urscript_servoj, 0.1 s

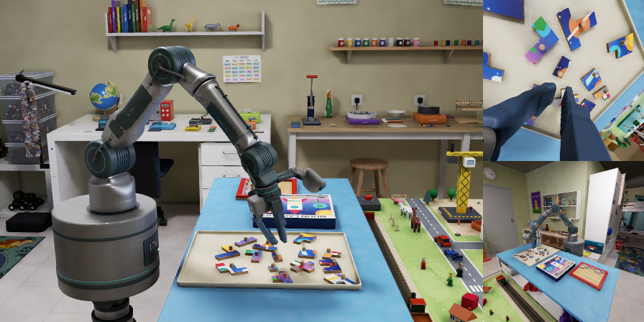R joints 23 37 99 22 37 19, 610 -185 883, 23 14 -96, 82 50 27, 15. Torso joints 137. Base. Camera 753 -1665 1475, -16 96 -24, 99 17 -1
servoj([0.4009, 0.6400, 1.7289, 0.3826, 0.6433, 0.3302])
rq_move(213)
set_torso([0.137])
set_base([0.000, 0.000, 0.0000])

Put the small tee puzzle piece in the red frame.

servoj([0.4790, 0.7242, 1.5811, 0.3592, 0.7192, 0.2775])
